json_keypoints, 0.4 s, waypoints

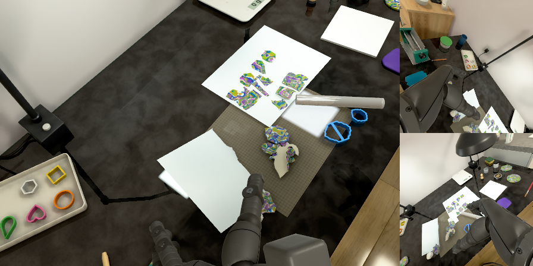R 479 -56 273, 16 76 -63, 88 -40 -25, 96, tips 15 -12 123, 21 106 124, 4 106 125, -13 107 122, -28 104 102. L 375 382 362, 84 -28 -46, -10 -92 38, 96, tips 15 12 123, 21 -106 124, 4 -106 125, -13 -107 122, -28 -104 102. Camera 253 416 713, 51 -17 -85, -43 -90 -8
{"right": {"points": [459.7, -147.3, 348.4, 428.2, -32.9, 287.7, 530.5, -79.0, 258.5], "thumb": [14.9, -12.0, 123.1], "index": [21.1, 105.6, 124.2], "middle": [3.9, 106.3, 125.3], "ring": [-12.6, 106.7, 121.6], "little": [-28.2, 104.3, 102.2]}, "left": {"points": [273.4, 415.5, 417.0, 368.8, 328.5, 384.0, 380.5, 435.2, 340.1], "thumb": [15.0, 12.0, 123.1], "index": [21.1, -105.6, 124.2], "middle": [4.0, -106.2, 125.3], "ring": [-12.6, -106.9, 121.5], "little": [-28.2, -104.4, 102.2]}}

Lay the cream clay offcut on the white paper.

{"right": {"points": [458.3, -146.9, 384.0, 426.9, -32.4, 323.3, 529.3, -78.6, 294.2]}, "left": {"points": [271.7, 415.7, 451.5, 367.2, 328.7, 418.5, 378.8, 435.5, 374.6]}}
